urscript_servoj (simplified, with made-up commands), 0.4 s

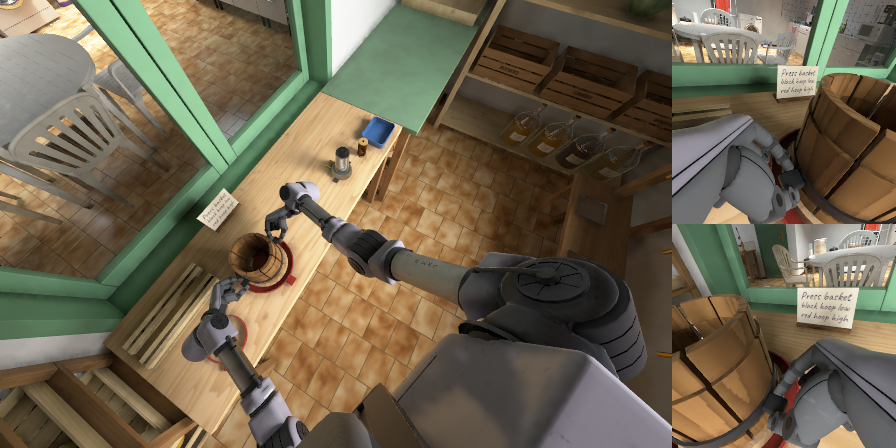R joints 33 -5 48 43 -71 -21, 553 -49 69, -42 52 -74, 86 49 -15, 8, tips 15 30 124, 22 61 125, 5 45 63, -12 43 56, -28 41 51. L joints 1 -2 92 31 -57 17, 490 137 71, 0 -68 -74, -98 -16 14, 7, tips 15 -31 123, 22 -62 124, 5 -45 62, -12 -43 56, -28 -40 51. Torso joints 589. Base. Head -41 68. Camera 203 -38 876, 28 -25 -93, -66 -75 0
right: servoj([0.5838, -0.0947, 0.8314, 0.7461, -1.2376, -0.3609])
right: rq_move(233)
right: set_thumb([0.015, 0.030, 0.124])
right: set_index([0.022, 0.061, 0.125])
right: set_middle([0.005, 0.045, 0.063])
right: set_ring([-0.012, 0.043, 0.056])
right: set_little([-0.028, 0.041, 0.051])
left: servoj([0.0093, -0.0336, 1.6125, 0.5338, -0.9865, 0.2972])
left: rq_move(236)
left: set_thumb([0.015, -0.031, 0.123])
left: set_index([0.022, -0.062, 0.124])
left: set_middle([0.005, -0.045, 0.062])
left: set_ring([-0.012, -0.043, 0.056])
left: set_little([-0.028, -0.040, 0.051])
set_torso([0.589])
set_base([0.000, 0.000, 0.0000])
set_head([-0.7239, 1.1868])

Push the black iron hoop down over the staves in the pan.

right: servoj([0.6019, -0.0921, 0.7864, 0.7573, -1.2249, -0.3886])
right: rq_move(255)
right: set_thumb([0.021, 0.070, 0.104])
right: set_index([0.019, 0.024, 0.103])
left: servoj([0.0141, -0.0279, 1.5904, 0.5503, -0.9740, 0.2795])
left: rq_move(255)
left: set_thumb([0.020, -0.067, 0.105])
left: set_index([0.019, -0.027, 0.104])
left: set_ring([-0.012, -0.043, 0.055])
left: set_little([-0.027, -0.040, 0.051])
